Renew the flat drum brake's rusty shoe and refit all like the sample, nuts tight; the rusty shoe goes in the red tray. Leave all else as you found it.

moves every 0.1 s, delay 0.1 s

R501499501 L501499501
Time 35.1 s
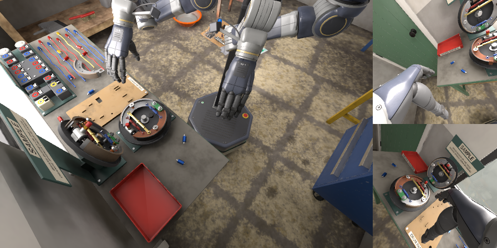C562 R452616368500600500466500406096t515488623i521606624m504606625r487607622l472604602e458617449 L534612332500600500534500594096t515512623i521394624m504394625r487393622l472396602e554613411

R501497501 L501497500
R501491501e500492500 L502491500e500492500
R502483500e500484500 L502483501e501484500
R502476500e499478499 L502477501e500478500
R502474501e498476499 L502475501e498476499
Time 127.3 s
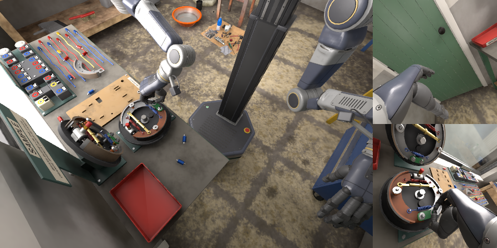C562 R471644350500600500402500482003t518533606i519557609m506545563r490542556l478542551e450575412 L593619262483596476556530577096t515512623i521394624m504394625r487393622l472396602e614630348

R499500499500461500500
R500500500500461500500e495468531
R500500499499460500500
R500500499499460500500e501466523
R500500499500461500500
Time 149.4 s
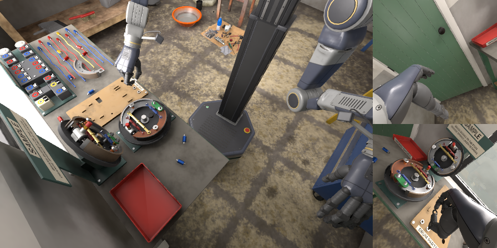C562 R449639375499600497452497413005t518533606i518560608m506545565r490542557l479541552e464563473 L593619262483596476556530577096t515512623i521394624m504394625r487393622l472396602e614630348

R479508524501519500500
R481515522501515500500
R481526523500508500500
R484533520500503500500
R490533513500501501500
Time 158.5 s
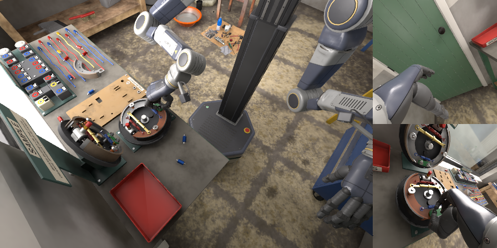C562 R477643344497600500401497489004t518533606i518560608m507544567r490541559l479540553e467607414 L593619262483596476556529577096t515512623i521394624m504394625r487393622l472396602e614630348

R492488510m500501498r500501499l500501499
R488490515500497500500
R486494517500491500500
R481497523500485500500e489486545
R473499532500482500500e490479564
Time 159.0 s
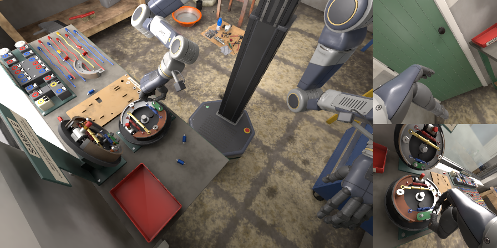C562 R472638350497600500402497480005t518533606i518560608m507545564r490542558l478541552e464604421 L593619261483596476556529577096t515512623i521394624m504394625r487393622l472396602e614630348

R467499538500482500500e497474576
R466500541500482500500e506469579
R468500540500481500500e514465574
R470501536500481499500e519464564
R474504530499481499500e519463550
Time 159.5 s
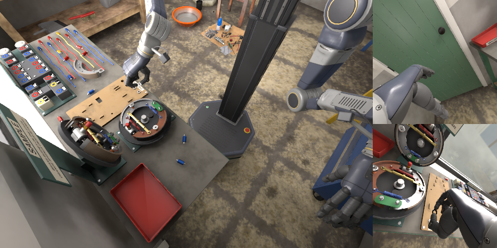C562 R454639370498600500415498447005t518533606i518560608m507545564r490542558l478541552e463589460 L593619262483596476556530577096t515512623i521394624m504394625r487393622l472396602e614630348

R478507524499481500500
R481514522499485500500
R480526523499492500500
R483533520
R490533512
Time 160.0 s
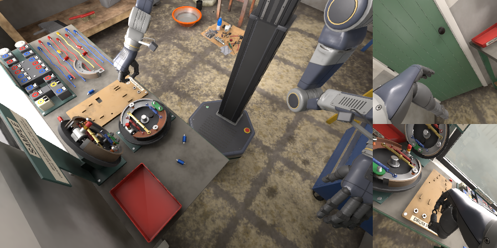C562 R442648384499600499430498428005t518533606i518560608m507545564r490542558l478541552e472575478 L593619262483596476556529577096t515512623i521394624m504394625r487393622l472396602e614630348

R496527505
R499520502
R501514501
R501509501
R501505500
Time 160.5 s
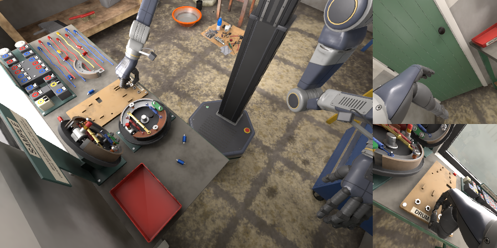C562 R440660386499600498431498428005t518533606i518560608m507545564r490542558l478541552e475582478 L593619262483596476556529577096t515512623i521394624m504394625r487393622l472396602e614630348

hold
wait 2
Rt499502499i500498499
Rt499500500i500499500
Rt500498500i500502500
Rt501496501i500503500
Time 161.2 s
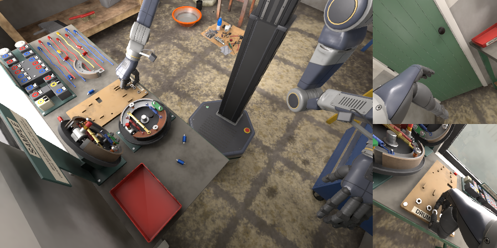C562 R440661386499600498431498428005t518533606i518560608m507545564r490542558l478541552e475583478 L593619262483596476556529577096t515512623i521394624m504394625r487393622l472396602e614630348

Rt500495500i499505500m500500501
Rt500496500i499506500m500499505r500499504l500499502
Rt499496500m500500506l501497503
Rt500498500m500500506l500499505
R500499501m500499505r500500502
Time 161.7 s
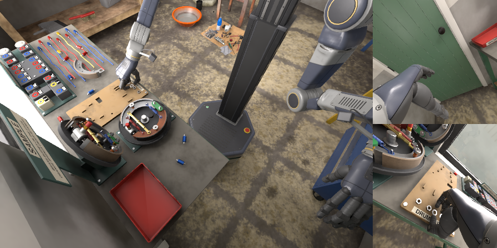C562 R440661386499600498430498428013t518527606i517566608m507544568r490541560l479540554e475583478 L593619262483596476556529577096t515512623i521394624m504394625r487393622l472396602e614630348

Rm500499504r500500502l500500503
R501494501t500501500
R501487500r500500502l500500502e495489501
R502479499r500500502
R504471497
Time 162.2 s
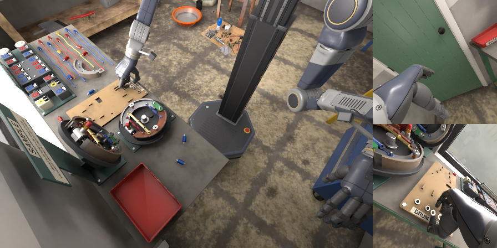C562 R439659386499600498430498428014t518527606i517567608m507543574r490541563l478539558e475581478 L593619262483596476556529577096t515512623i521394624m504394625r487393622l472396602e614630348

R509466491r500500502l501500501
R516463483r500499501
R524468474e483496484
R531478466501500500500e478509475
R534487462e476519464
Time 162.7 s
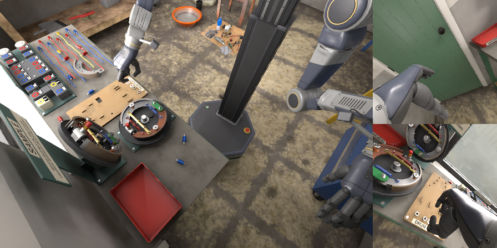C562 R446642379499600498430498428013t518527606i517567608m507543574r491540566l479539560e469575476 L593619262483596476556530577096t515512623i521394624m504394625r487393622l472396602e614630348

R535495460501500499500e476523457
R536499461e479524451
R536500461e483524447
R533502464e487521448
R528505469
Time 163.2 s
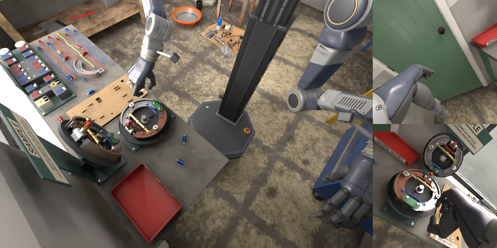C562 R465638357499600500430499428013t518527606i517567608m507543574r491540566l479539560e458586452 L593619262483596476556529577096t515512623i521394624m504394625r487393622l472396602e614630348

R522509477
R515512486
R507513493
R502510498
R501507500
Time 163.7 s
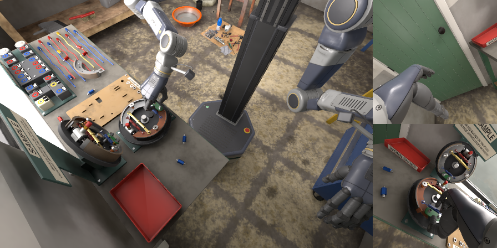C562 R475644346499600500430499428013t518527606i517567608m507543574r491540566l479539560e457594436 L593619262483596476556529577096t515512623i521394624m504394625r487393622l472396602e614630348

R500506501
R500505501
hold
R501500501
hold
hold
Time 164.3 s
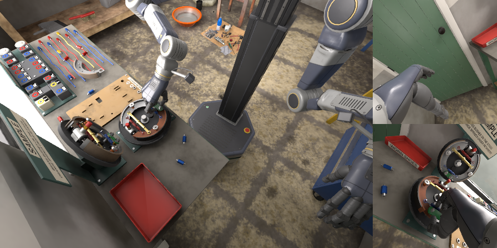C562 R475647346499600499430499428013t518527606i517567607m507543574r491540566l479539560e458596436 L593619262483596476556529577096t515512623i521394624m504394625r487393622l472396602e614630348

hold
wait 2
Rt500505500i501495500
hold
hold
Rt500501500i500495500
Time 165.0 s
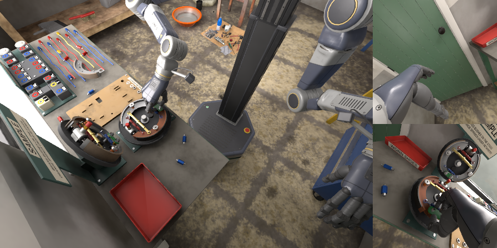C562 R476647346499600499430499428008t518531607i518563607m507543574r491540566l479539560e458596436 L593619262483596476556529577096t515512623i521394624m504394625r487393622l472396602e614630348

Rt500497500i500498501
Rt500499499i500498499l500500499
Rt500502498i500498498m500500498r500501498l500500498
Rm500500497r500500497l500500497
Rt500504499i500496499m500500497
Ri501495499m500500497r499500497l500500497
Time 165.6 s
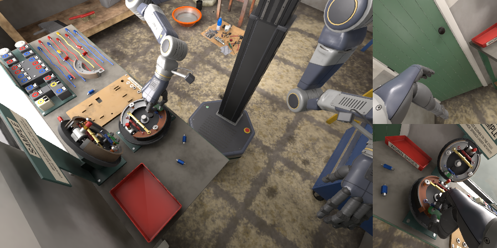C562 R476647346499600500430499428007t518531606i518562607m507543572r491540564l479539558e458596436 L593619262483596476556529577096t515512623i521394624m504394625r487393622l472396602e614630348

R500498501t500504499i501494498m500500497r499500497
R500495501t500505498i501493497m500500497l501501498
R500492500t500507497i501492497m500500497r500501497l501501498
R500491501e496493497
R500490501i501492496m500500497r500501497l500500498
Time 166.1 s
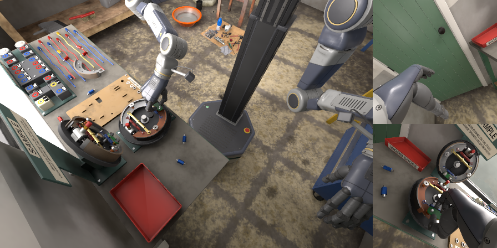C562 R475644346499600500430499428007t518531607i518561608m507544567r490541560l479540554e458595436 L593619262483596476556529577096t515512623i521394624m504394625r487393622l472396602e614630348

R500489501
R495489504m500500497r500501498l500501498
R488489508
R479491513
R471495518t500508496m500502499r500501499l500501499
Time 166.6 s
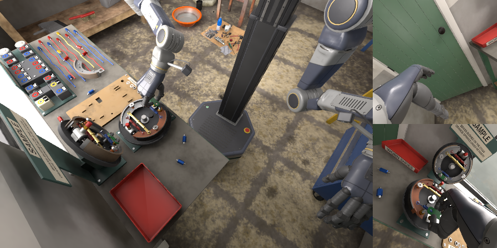C562 R472639348499600499430499428007t518530607i518561608m507544563r490542557l478541552e456592438 L593619261483596476556529577096t515512623i521394624m504394625r487393622l472396602e614630348

R465498521e503484534
R460500524e505481535
R458504525
R458510524
R463517521500500500500
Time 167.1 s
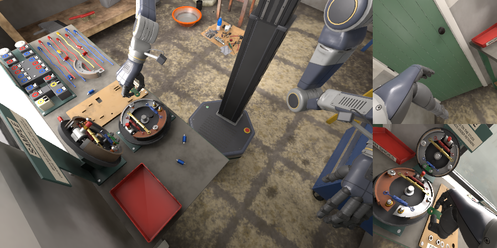C562 R451640360500600500430499428008t518530607i518561608m507545563r490542556l478542551e459584456 L593619262483596476556530577096t515512623i521394624m504394625r487393622l472396602e614630348

R472526517
R481530512e506506506
R490529507
R496523503
R500517501
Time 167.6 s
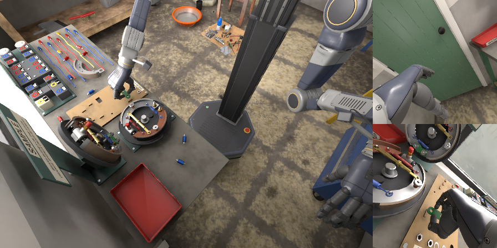C562 R439654366500600500431500428008t518530607i518561608m507545563r490542556l478542551e463585463 L593619262483596476556529577096t515512623i521394624m504394625r487393622l472396602e614630348

R501511501
R501507501
R500504500
hold
hold
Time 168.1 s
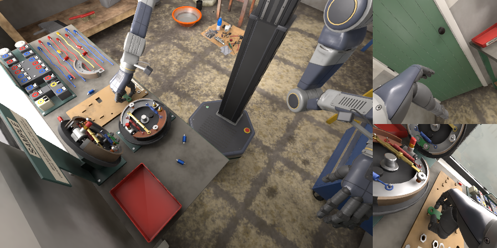C562 R438659366500600500431499428008t517531607i518561608m507545563r490542556l478542551e465589462 L593619262483596476556530577096t515512623i521394624m504394625r487393622l472396602e614630348

Rt500506497i501494497
Rt500502499i500498499
Rt500499500i500501500
Rt500497500i500502500
Rt500496501i500504500
Rt500497500
R501499501t500500499i499503500m500499505r500500503l501498502
Rt500501499m500498507r500499504l500499503
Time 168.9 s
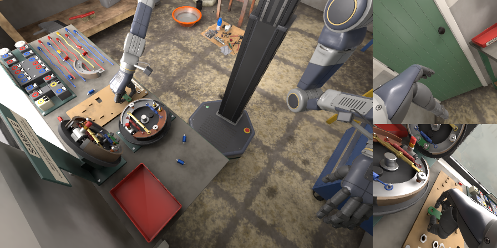C562 R438659366500600500431500428013t517527607i518565608m507545563r490542556l478542551e465589462 L593619262483596476556529577096t515512623i521394624m504394625r487393622l472396602e614630348

Rm500498507r500500505l501498506
Rm500500506r500499504l500499504
R501498500i500500499m500500505r500500504
R501494500l500500502
R501491501
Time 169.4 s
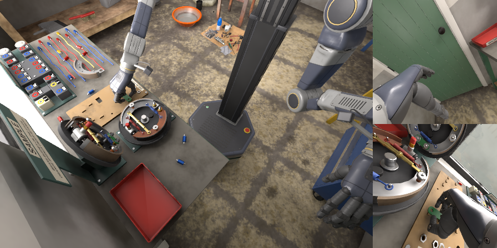C562 R438659366500600500431500428012t517528606i517566608m507544572r490541562l478540557e465589462 L593619262483596476556529577096t515512623i521394624m504394625r487393622l472396602e614630348

R501493501r500500502l500500502
hold
Rr500499501
Rr500499501l501500501
R501498500t500504500i500496500
R501489500t500502499i500498499
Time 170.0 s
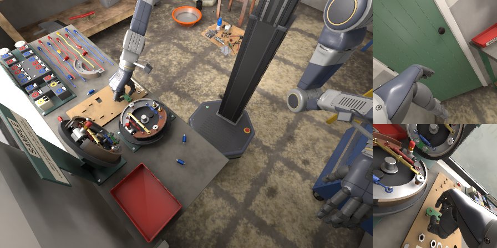C562 R438657366500600500431500428012t517528606i517566607m507543574r490541566l479539559e464588463 L593619262483596476556529577096t515512623i521394624m504394625r487393622l472396602e614630348

R502479499t500503500i500497500e494487500
R506470497t500501499e491481499
R512464493t501503499i501497499m500500498r500500498l500500498e490483496
R521466486t500499500i500499500m499500500r499500500l500499500
R530471479t500502499i500497499m500500499r500500499l500500499
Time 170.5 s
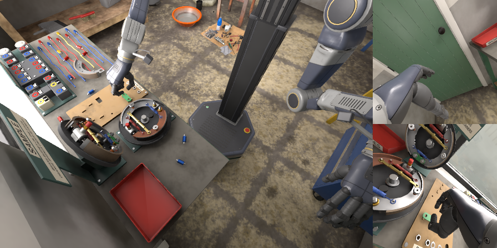C562 R442643364499600500430499428005t518532605i518562607m507543573r490541565l479540559e461581462 L593619262483596476556529577096t515512623i521394624m504394625r487393622l472396602e614630348

R536481474t500499500i500500501m500500501r500500501l500500501
R540492472t500503499i500497499m500500499r500500499l500500499e487509464
R540501472t500499501i500501501m500500501r500500501l500500501e489512460
R538507474e493515460
R531513479
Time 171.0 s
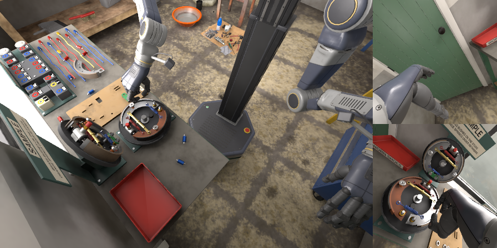C562 R462637350500600500430499428004t518533605i518561607m506543573r490540565l479539559e455584446 L593619262483596476556529577096t515512623i521394624m504394625r487393622l472396602e614630348

R523517485
R513518492
R506516497
R502512500
R501508501
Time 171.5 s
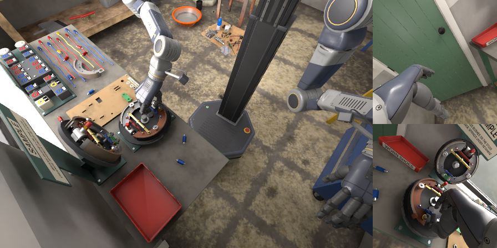C562 R471646344500600500430499428006t518532606i518562608m506543574r490540566l479539560e456592435 L593619262483596476556529577096t515512623i521394624m504394625r487393622l472396602e614630348

R500506501
R500505501
hold
hold
hold
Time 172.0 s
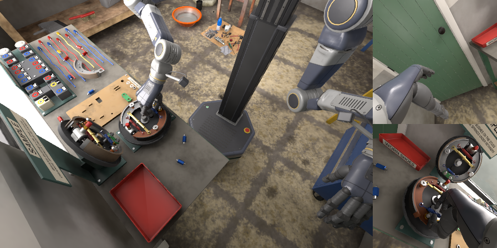C562 R471648344499600500431499428006t518532606i518562608m507543574r490540566l479539560e457594436 L593619262483596476556529577096t515512623i521394624m504394625r487393622l472396602e614630348

hold
Ri499501500
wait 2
R501500500t500505500i501496500
hold
Ri501495500
Rt500502500i500495500
Rt500497500i499500500
Rt500499499i500498499r500500499l500500499
Rt501503497i501497497m500500497r500500497l500500497
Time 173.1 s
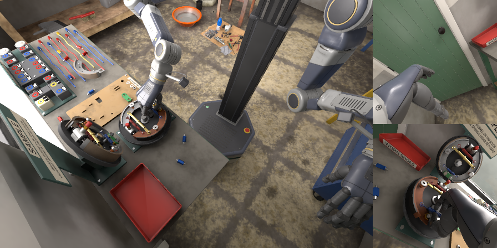C562 R471648344500600500431499428001t518534606i518557608m507543574r490540566l479539560e457594435 L593619262483596476556529577096t515512623i521394624m504394625r487393622l472396602e614630348

Rt500506497i501494497l501500497
Rm500500497r500500497
Rt500505498m500500497r500500497l501501498
R501497501t501506498i501494497m500500497l501501498
R501493501m500500497r500500497l500500498e497494498
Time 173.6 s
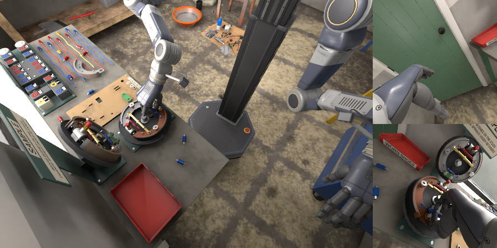C562 R471648344500600500431499428000t517535606i519556607m507543570r490540562l479540556e457594435 L593619262483596476556529577096t515512623i521394624m504394625r487393622l472396602e614630348

R500490501m500500497r500500497l500500498
R500488501
R498486502m500500497r500501497l500501498
R495483503
R487482506
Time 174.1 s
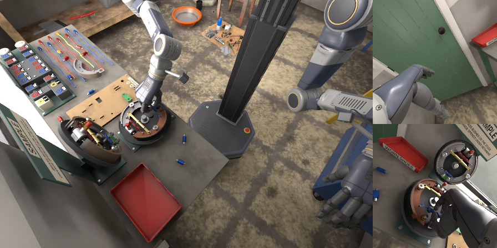C562 R471643344500600500430499428000t518535606i519556608m507543566r490540558l479540553e456591435 L593619262483596476556529577096t515512623i521394624m504394625r487393622l472396602e614630348

R477483511t500506497m500501498r499501499l500501499
R467487515e498482525
R458493518e500481529
R453497520m500501499r500501499l500500499
R452498521
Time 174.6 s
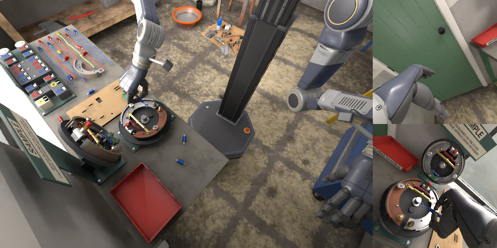C562 R456636350500600500431500428000t518535606i519556608m507544563r490542557l478542552e455583446 L593619262483596476556530577096t515512623i521394624m504394625r487393622l472396602e614630348

R452499522e505486523
R452501522500500500500e504486518
R453505521e504491514
R455512520e503496508
R461522517e502503502
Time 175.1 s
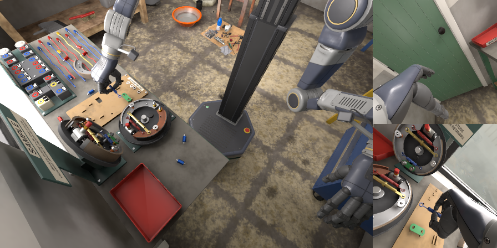C562 R429637361500600500431500428000t518535606i519556608m507545562r490542556l478542551e457577458 L593619262483596476556530577096t515512623i521394624m504394625r487393622l472396602e614630348

R470532513e503511499
R481536509e503516495
R490534505e503517494
R496527502e503514495
R500519501
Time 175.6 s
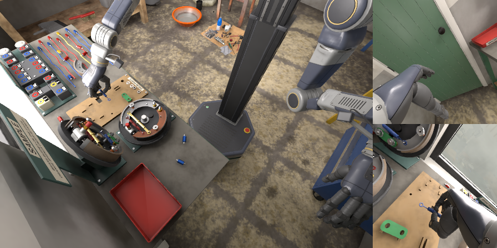C562 R414653367500600500431500428000t518535606i519556608m507545562r490542556l478542551e459582457 L593619262483596476556529577096t515512623i521394624m504394625r487393622l472396602e614630348

R501512501
R501508501
R501504500
R501502500
hold
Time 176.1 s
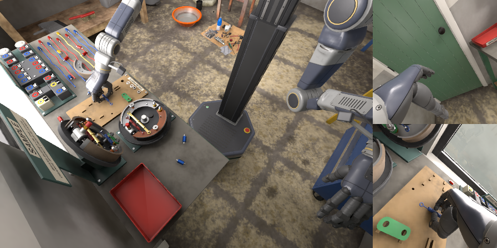C562 R414661367500600500431500428000t518535606i519556608m507545562r490542556l478542551e460586456 L593619262483596476556529577096t515512623i521394624m504394625r487393622l472396602e614630348

hold
Rt500503499i500497499
Rt500500501i500499500
Rt500498500i500502500
Rt500497501i500503500
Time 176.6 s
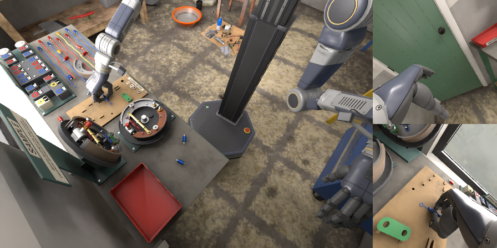C562 R414661367500600500431500428001t518535606i519556608m507545562r490542556l478542551e460586456 L593619262483596476556529577096t515512623i521394624m504394625r487393622l472396602e614630348

Rt500497500
Ri499503500m500500501r500500501l500500501
R501498500t500500499m500499505r500500503l500499504
Rt500501500m500498507r500499504l500499503
R501494501i500501500m500498507r500498507l501498505
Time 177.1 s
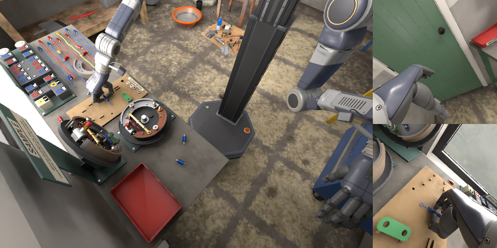C562 R414661367500600500431500428005t518532606i518560608m507545564r490542557l478541552e460586456 L593619262483596476556529577096t515512623i521394624m504394625r487393622l472396602e614630348

R501488501m500500506r500500504l501500503
R500481501m500500505r500500504l500500503
R501475500m500500502r500500502l500500502
R501476500m499500502r500500502e495485502
R501481500r500500502
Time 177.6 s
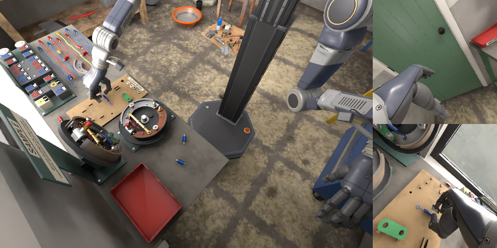C562 R414653367500600500431500428004t518533606i518561608m507543573r490541564l478540557e459583458 L593619262483596476556529577096t515512623i521394624m504394625r487393622l472396602e614630348

R501488500r500499501l501500501
Rr500499501
hold
Rl500499501
hold
hold
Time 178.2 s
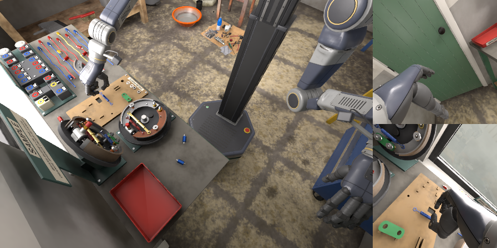C562 R414648367500600500431500428004t518533606i518561608m506543574r490540566l478539560e458579458 L593619262483596476556529577096t515512623i521394624m504394625r487393622l472396602e614630348

hold
R502499500
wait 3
Rt500499501i499501502
Rt501493508i498510511
Rt501479517i497526517
Rt499465516i497536513
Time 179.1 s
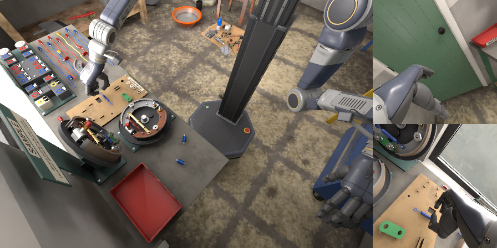C562 R414648367500600500431500428007t518531608i517564612m506543574r490540566l478539560e458579458 L593619262483596476556529577096t515512623i521394624m504394625r487393622l472396602e614630348

Rt498465509i499530505
Rt498476501i501518499
Rt498487498i501507498
hold
hold
